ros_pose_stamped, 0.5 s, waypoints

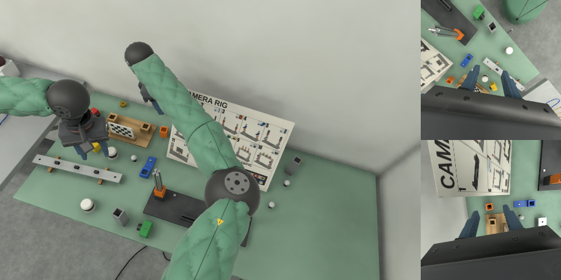R 961 -1 223, 4 -26 -96, -99 -17 1, 52. L 675 78 290, -7 -5 -100, -52 85 0, 48. Base. Camera 385 -303 978, 54 11 -83, 30 -95 8
right_pose: {position: {x: 0.9607, y: -0.0014, z: 0.2225}, orientation: {x: 0.758, y: -0.639, z: 0.099, w: 0.089}}
right_gripper: {position: 0.0524}
left_pose: {position: {x: 0.6752, y: 0.0777, z: 0.2901}, orientation: {x: 0.271, y: -0.962, z: 0.013, w: 0.041}}
left_gripper: {position: 0.0482}
base: {forward: 0.0000, left: 0.0000, turn_left: 0.000}

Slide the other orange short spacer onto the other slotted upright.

right_pose: {position: {x: 0.9765, y: 0.0236, z: 0.0633}, orientation: {x: 0.753, y: -0.634, z: 0.133, w: 0.114}}
left_pose: {position: {x: 0.6712, y: 0.0951, z: 0.3168}, orientation: {x: 0.197, y: -0.980, z: 0.000, w: -0.001}}
